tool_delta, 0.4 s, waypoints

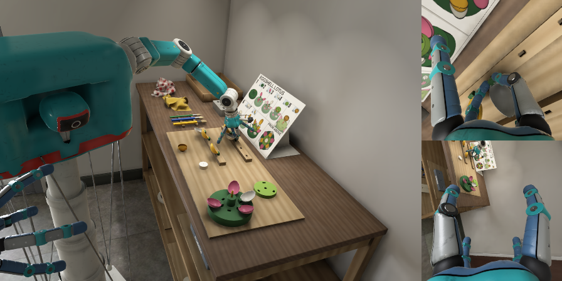R -206 340 323, 63 24 74, 76 -37 -53, 126, tips 0 -73 123, 72 0 123, 0 72 123, -72 0 123. L 178 716 1270, 27 96 9, 32 0 -95, 9, tips 0 9 122, 89 0 115, 0 -13 122, -91 0 113. Base. Camera 769, 4 51 86, 100 -8 0

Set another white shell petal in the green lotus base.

R500500500 L493543459502500492491t500481488i497500502m500526482r507500505 B500500500
